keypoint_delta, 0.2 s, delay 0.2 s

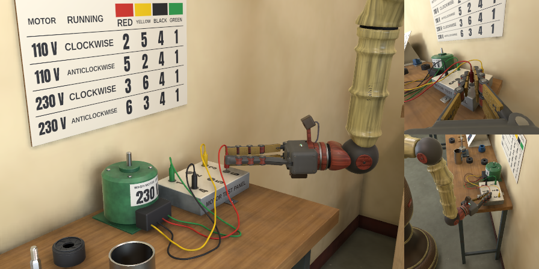R 72 345 946, -100 4 5, 5 0 100, 11. Base. Camera 419, 0 29 96, 100 0 0

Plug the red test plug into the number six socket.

R501511499501502510500502489
